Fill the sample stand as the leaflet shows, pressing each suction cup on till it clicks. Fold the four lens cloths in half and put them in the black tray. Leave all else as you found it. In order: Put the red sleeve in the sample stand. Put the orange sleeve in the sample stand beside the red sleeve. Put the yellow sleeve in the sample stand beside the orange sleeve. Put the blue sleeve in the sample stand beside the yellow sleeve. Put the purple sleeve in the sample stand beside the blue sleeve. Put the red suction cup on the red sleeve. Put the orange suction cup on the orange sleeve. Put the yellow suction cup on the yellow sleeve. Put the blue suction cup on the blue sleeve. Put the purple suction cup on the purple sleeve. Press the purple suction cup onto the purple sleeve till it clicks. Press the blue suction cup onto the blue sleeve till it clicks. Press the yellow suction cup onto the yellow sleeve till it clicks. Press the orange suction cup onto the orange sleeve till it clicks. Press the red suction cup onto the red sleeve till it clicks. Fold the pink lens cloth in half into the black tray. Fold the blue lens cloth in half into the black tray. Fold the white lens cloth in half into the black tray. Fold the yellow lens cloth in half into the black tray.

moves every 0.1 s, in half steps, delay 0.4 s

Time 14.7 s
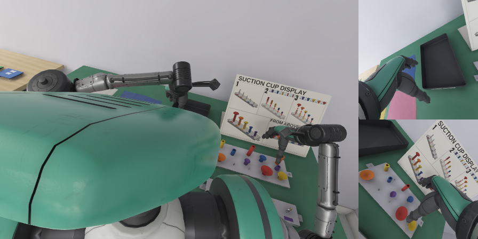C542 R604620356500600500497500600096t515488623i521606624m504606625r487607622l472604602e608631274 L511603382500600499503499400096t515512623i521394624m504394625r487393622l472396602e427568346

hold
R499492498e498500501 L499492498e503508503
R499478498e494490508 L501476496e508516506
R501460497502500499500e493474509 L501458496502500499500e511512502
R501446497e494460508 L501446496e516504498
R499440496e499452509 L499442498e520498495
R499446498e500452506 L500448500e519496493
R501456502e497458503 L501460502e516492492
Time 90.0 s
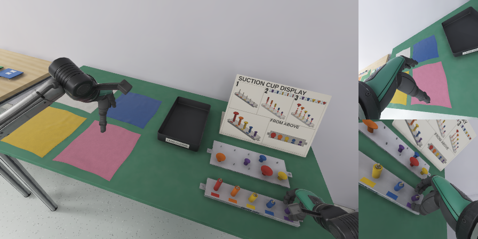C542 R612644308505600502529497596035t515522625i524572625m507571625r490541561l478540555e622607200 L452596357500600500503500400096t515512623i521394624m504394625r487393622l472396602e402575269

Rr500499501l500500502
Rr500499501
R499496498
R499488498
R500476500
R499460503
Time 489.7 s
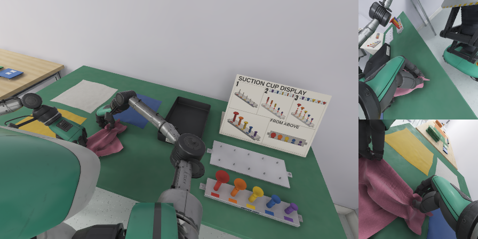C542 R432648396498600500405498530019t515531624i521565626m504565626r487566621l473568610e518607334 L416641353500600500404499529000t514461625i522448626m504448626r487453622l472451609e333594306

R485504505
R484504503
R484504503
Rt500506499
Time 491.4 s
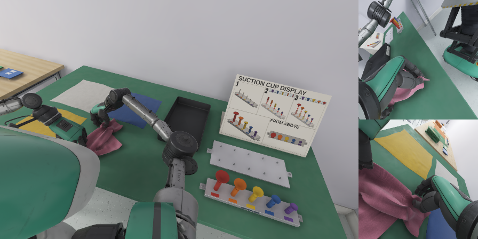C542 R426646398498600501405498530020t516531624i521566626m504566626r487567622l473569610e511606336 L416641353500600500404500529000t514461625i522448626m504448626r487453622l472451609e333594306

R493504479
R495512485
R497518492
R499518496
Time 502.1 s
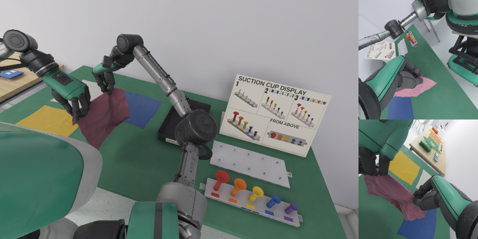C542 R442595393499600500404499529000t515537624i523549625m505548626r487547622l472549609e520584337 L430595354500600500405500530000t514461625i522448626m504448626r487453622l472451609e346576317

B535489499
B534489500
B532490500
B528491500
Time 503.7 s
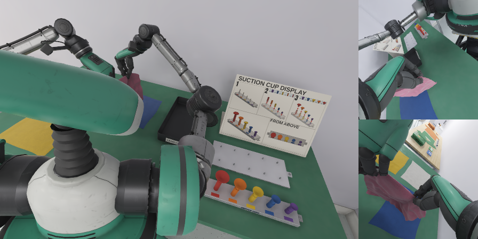C542 R452595426499600499404500530000t515537624i523549625m505548626r487547622l472549609e530584370 L440595387500600499405500530000t514461625i522448626m504448626r487453622l472451609e356576351

hold
hold
hold
hold
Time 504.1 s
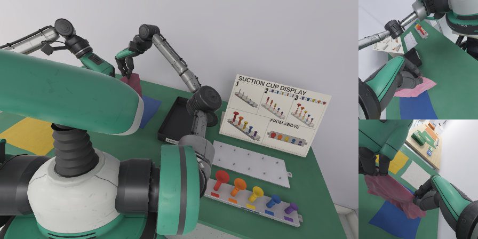C542 R452595426499600499404500530000t515537624i523549625m505548626r487547622l472549609e530584370 L440595387500600499405500530000t514461625i522448626m504448626r487453622l472451609e356576351

hold
hold
hold
hold
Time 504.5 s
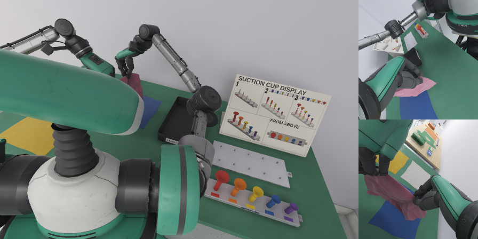C542 R452595426499600499404500530000t515537624i523549625m505548626r487547622l472549609e530584370 L440595387500600499405500530000t514461625i522448626m504448626r487453622l472451609e356576351

R508496499 L508496499
R517490500500498500500 L519490500
R534482501500496500500 L534482501
R547476502500496500500 L549478500
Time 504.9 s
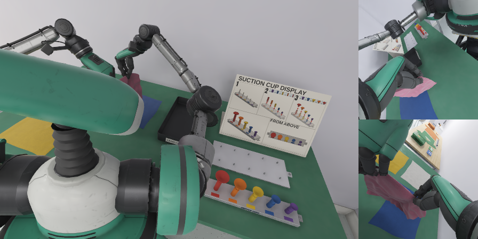C542 R452595426499600499404500530000t515537624i523549625m505548626r487547622l472549609e530584370 L440595387500600499405500530000t514461625i522448626m504448626r487453622l472451609e356576351

R556472502502496499500 L557474499
R558470501502494499500 L559472500502500499500
R559470500499494498500 L558470501e543472514
R558472501499494498500 L558474501
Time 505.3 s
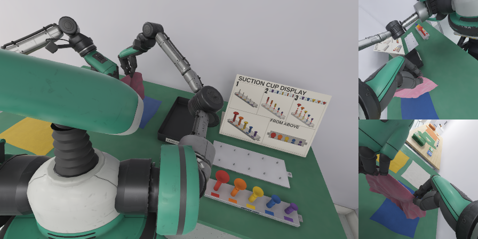C542 R457593426499600499404500528000t515537624i523549625m505548626r487547622l472549609e532583369 L444593387500600499405500530000t514461625i522448626m504448626r487453622l472451609e358575353

R558478503499494498500 L559480500
R560486502500494500500 L560486502
R560490502500494500500 L560490502
R560494502500492500500e525498487 L561494500
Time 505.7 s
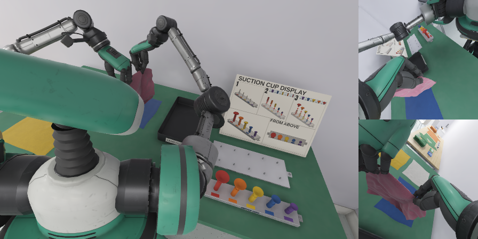C542 R469587426500600500403500524000t515537624i523549625m505548626r487547622l472549609e536582368 L456587388500600500405500530000t514461625i522448626m504448626r487453622l472451609e368570357

R560496502500492500500e523494488 L561496500502498499500e549484508
R559496500499494498500 L559496500e549482506
R559496500499494498500 L559494500
R559494500500492500500m500494497 L559496500
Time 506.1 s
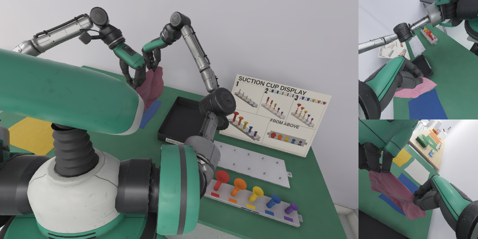C542 R481584427500600500402500520000t515537624i523549625m505548626r487547622l472549609e541581366 L469584388500600499405500530000t514461625i522448626m504448626r487453622l472451609e378567361

R559496500500492500500 L559498500
R558498501500494500500 L558498501
R551502501499496498500 L551502499
R542508500499496498500 L542506498e538494499
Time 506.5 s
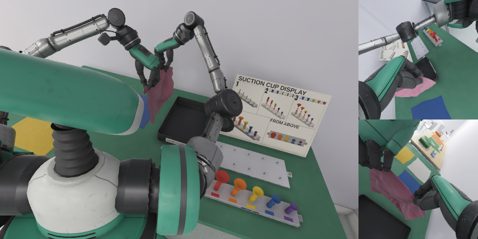C542 R494584427500600500401500515000t515537624i523549625m505548626r487547622l472549609e545580363 L482583388500600500404500529000t514461625i522448626m504448626r487453622l472451609e389564362

R534512499 L534514499
R527516497 L527516499
R520520497 L521520499
R514524497 L514524497
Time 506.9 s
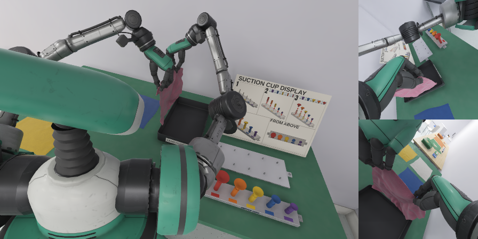C542 R505584427500600500401500511000t515537624i523549625m505548626r487547622l472549609e548581362 L493584388500600500404500529000t514461625i522448626m504448626r487453622l472451609e400564363

R508526499 L508528497
R502530499 L502530499
R500530500 L498530501
R500528500 L500528500
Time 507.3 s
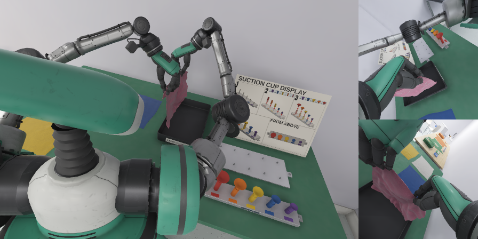C542 R510588427500600500400500510000t515537624i523549625m505548626r487547622l472549609e551583360 L498588388500600500404500529000t514461625i522448626m504448626r487453622l472451609e405564363

R499520498 L500522500
R499514498 L500514500e496498499
Le497496499
L499500498
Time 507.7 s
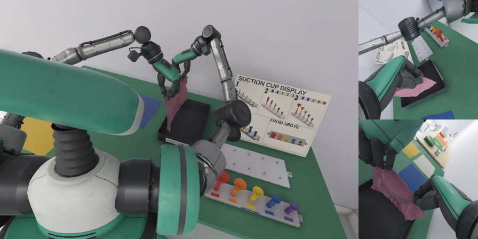C542 R511594427500600500400500510000t515537624i523549625m505548626r487547622l472549609e554587359 L499594388500600500404500529000t514461625i522448626m504448626r487453622l472451609e404567365

hold
hold
R500500500
hold
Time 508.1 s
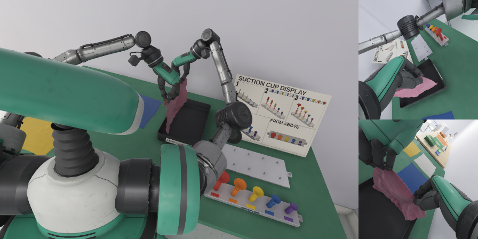C542 R511596427500600500400500510000t515537624i523549625m505548626r487547622l472549609e555588359 L499596388500600500404500529000t514461625i522448626m504448626r487453622l472451609e403568365

hold
hold
hold
hold
hold
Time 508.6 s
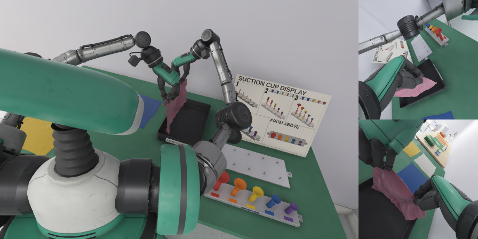C542 R511597427500600500400500510000t515537624i523549625m505548626r487547622l472549609e555589359 L499596388500600500404500529000t514461625i522448626m504448626r487453622l472451609e403568365

R500492500 L498492501
R498482501 L498484501
R494468502 L496470501
R492458501 L494460500
R488458502 L486456503
R481462507e477472508 L480462505
R468474511e474476511 L467474509e482488498
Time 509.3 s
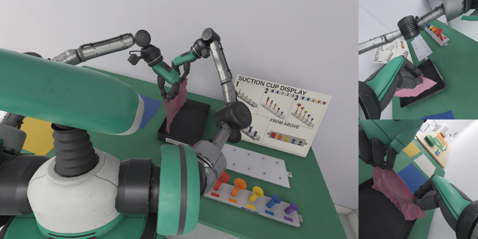C542 R511595427500600500400500510000t515537624i523549625m505548626r487547622l472549609e554588359 L499595388500600500404500529000t514461625i522448626m504448626r487453622l472451609e403567365

R458486513e472484512 L458486513e472494499
R452492513 L452492515e468498501
R452496513 L453496512e466502499
R460504512501500502500 L461506510
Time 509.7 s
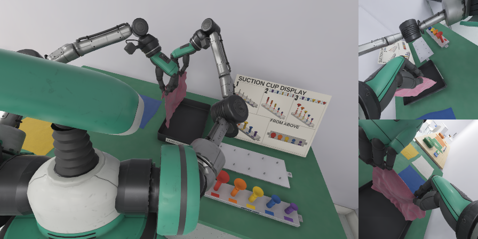C542 R508587428500600500400500510000t515537624i523549625m505548626r487547622l472549609e550583361 L496587389500600500404500529000t514461625i522448626m504448626r487453622l472451609e403565364

R472516510 L471516508
R483528506 L481530507
R492536501 L491536503
R501538497 L502538499
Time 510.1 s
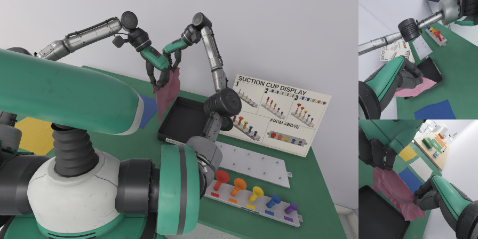C542 R499585431500600500400500510000t515537624i523549625m505548626r487547622l472549609e544579364 L487585392500600500404500529000t514461625i522448626m504448626r487453622l472451609e397564363

R511534496 L511534496
R523530492 L523530492
R533526491 L533526491e519502506
R537524489 L538524489e524502502
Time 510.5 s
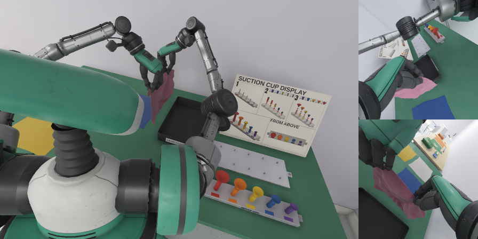C542 R495590432500600500400500510000t515537624i523549625m505548626r487547622l472549609e543583365 L483590393500600500404500529000t514461625i522448626m504448626r487453622l472451609e392568364

R538524487 L538524489e525502504
R538524487 L536526487500500500500
R537526489 L536526487
R535526490 L537526489
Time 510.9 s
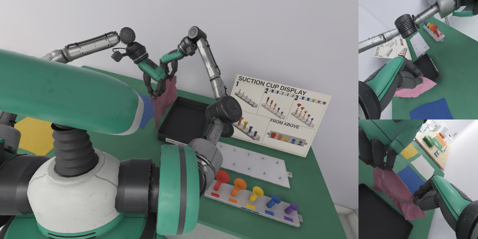C542 R499597431500600500401500510000t515537624i523549625m505548626r487547622l472549609e548587363 L487597392500600500404500529000t514461625i522448626m504448626r487453622l472451609e393570365

R534530488 L535530490
R534532488 L532532489
R533532491 L530532489
R531530491 L532532489
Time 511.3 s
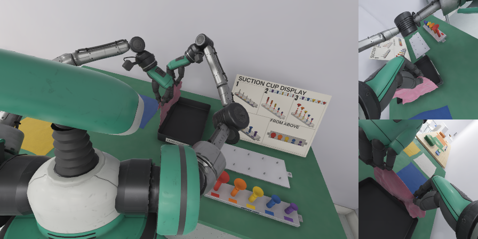C542 R507602428499600500401499510000t515537624i523549625m505548626r487547622l472549609e554591359 L495602389500600500404500530000t514461625i522448626m504448626r487453622l472451609e398571366

R530530489 L533532491e522508501
R532528489 L533528491e525502500
R535524490e523506475 L533524491
R537520489 L536520487
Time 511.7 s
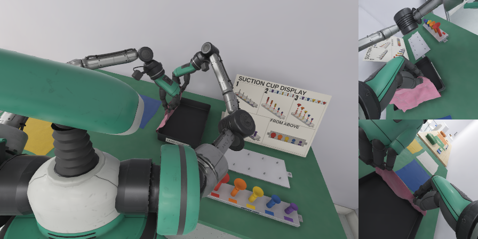C542 R514609426500600500401500510000t515537624i523549625m505548626r487547622l472549609e560595355 L501609387500600500404500530000t514461625i522448626m504448626r487453622l472451609e403574367

R536518487 L536518487
R536518487 L536518487
R537516489 L537516489
R537516489 L537516489
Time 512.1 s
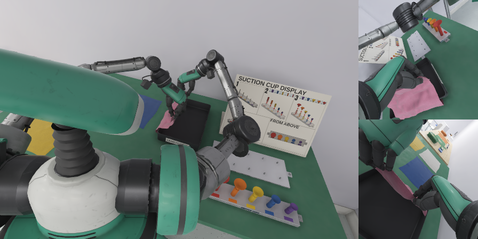C542 R520615424499600500401499510000t515537624i523549625m505548626r487547622l472549609e564597351 L508615385500600500405500530000t514461625i522448626m504448626r487453622l472451609e408575367

R534516488 L535516490
R532514489 L532514489
R533512491 L532512489
R533510491 L532510489
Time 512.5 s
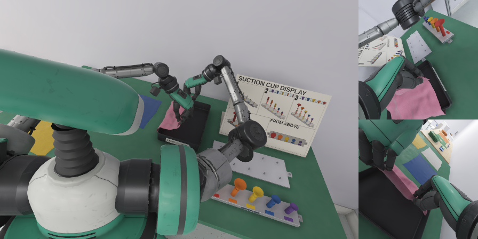C542 R528619422500600500400500510000t515537624i523549625m505548626r487547622l472549609e568599347 L516619383500600500405500530000t514461625i522448626m504448626r487453622l472451609e415577366

R530512489 L530510489
R526514491 L527512493
R521514493 L521516493e519500493
R513516495 L511518496
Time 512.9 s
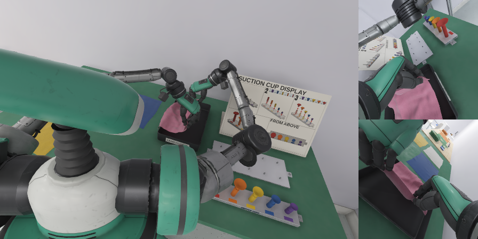C542 R535622420499600500400499510000t515537624i523549625m505548626r487547622l472549609e571600343 L523622381500600500404500530000t514461625i522448626m504448626r487453622l472451609e421579365

R506518498 L506518498
R502514499 L502514499
R500508500 L502510499
R500504500
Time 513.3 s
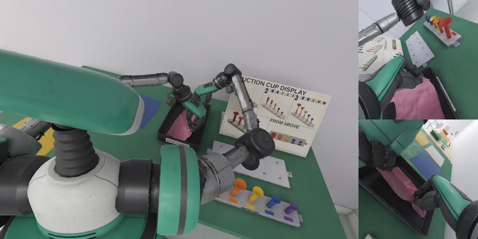C542 R541625418499600500400499510000t515537624i523549625m505548626r487547622l472549609e573600340 L529625379500600500404500530000t514461625i522448626m504448626r487453622l472451609e427580364

hold
hold
hold
hold
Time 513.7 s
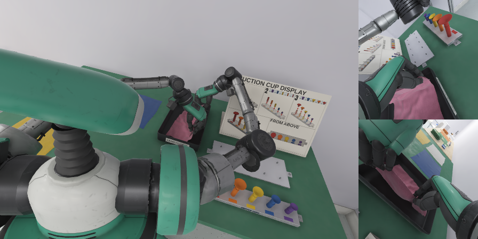C542 R542628418500600500401500510000t515537624i523549625m505548626r487547622l472549609e573601339 L530628379500600500404500530000t514461625i522448626m504448626r487453622l472451609e427581364

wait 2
R501500497 L500500500500502500500
R503504497502502499500
R509508495504504499500 L503502497500504500500
R512512492506506498500 L503504497500506500500
R510514492506506500500 L500506500501506502500
R507512495507508502500 L494506502502506506500
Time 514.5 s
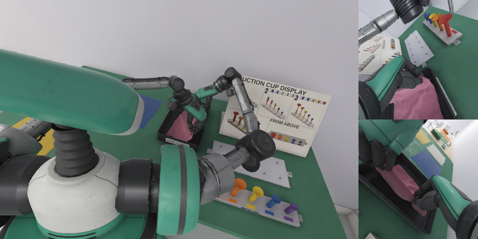C542 R542628418500600500400500510000t515537624i523549625m505548626r487547622l472549609e573601339 L530628379500600500405500530000t514461625i522448626m504448626r487453622l472451609e428581364

R499510503509508507500 L484506510504508511500
R493508509513508512500 L476506515505510515500
R489508510514508514500 L471508519508510516500
R487506511512508515500 L471510519509508518500
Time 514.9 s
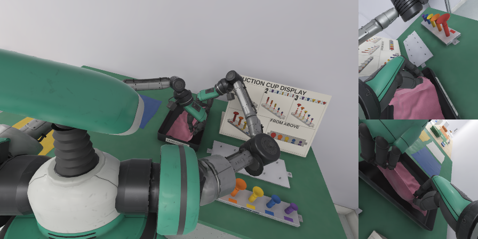C542 R544631416501600503401500514000t515537624i523549625m505548626r487547622l472549609e576602335 L530629378500600500406500533000t514461625i522448626m504448626r487453622l472451609e429582363

R485508512510508516500 L471516519509508520500
R485510512509508514500 L472522518510510522500
R487512511507506514500 L474526518510510522500e520510491
R489510510507506513500 L479522514508506516500e516522498
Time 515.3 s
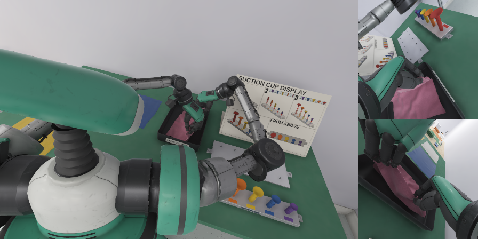C542 R542633418494599511402492519000t515537624i523549625m505548626r487547622l472549609e578602331 L525631381491599504409490539000t514461625i522448626m504448626r487453622l472451609e431582363

R492508507505506509500e504496492 L486514509506504511500e506520500
R493506505504504505500 L492508503
L496502499
R497500499501500502500
